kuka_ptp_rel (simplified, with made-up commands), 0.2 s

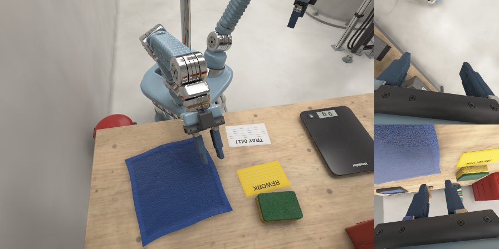R joints 10 0 -12 65 -25 56 7, 493 -581 984, 63 -43 -64, 56 83 0, 32. L joints -23 11 2 63 -20 113 18, 425 202 947, 0 0 -100, 0 100 0, 94. Torso joints 252. Camera 593 -801 1477, -35 44 -83, 80 60 -3

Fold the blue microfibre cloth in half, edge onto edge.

R: PTP_REL {A1 1.10, A2 2.83, A3 -0.83, A4 -2.67, A5 2.24, A6 -0.67, A7 -1.60}
L: PTP_REL {A1 0.01, A2 0.06, A3 0.00, A4 -0.06, A5 0.00, A6 0.01, A7 -0.01}
